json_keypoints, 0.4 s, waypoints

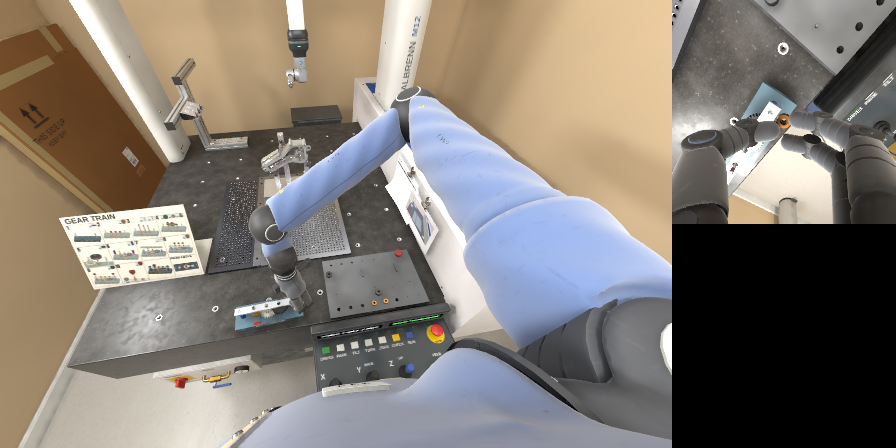R 490 12 114, 0 0 -100, -89 -45 0, 6, tips 0 -17 159, 15 15 161, -15 7 159. Base. Camera 133 -27 874, 63 -19 -75, -28 -96 0
{"arm": {"points": [489.4, 11.9, 233.8, 501.4, 17.8, 113.9, 478.5, 6.3, 113.8], "thumb": [0.0, -16.9, 158.8], "index": [15.2, 15.0, 160.8], "middle": [-15.2, 7.4, 158.8]}, "base": [0.0, 0.0, 0.000]}

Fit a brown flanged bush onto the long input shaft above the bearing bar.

{"arm": {"points": [513.8, 140.6, 251.4, 524.4, 140.7, 131.4, 504.5, 141.1, 131.3], "thumb": [0.0, -13.6, 156.7], "index": [15.2, 10.5, 159.0], "middle": [-15.2, 7.8, 158.5]}, "base": [0.0, -0.1, 0.000]}
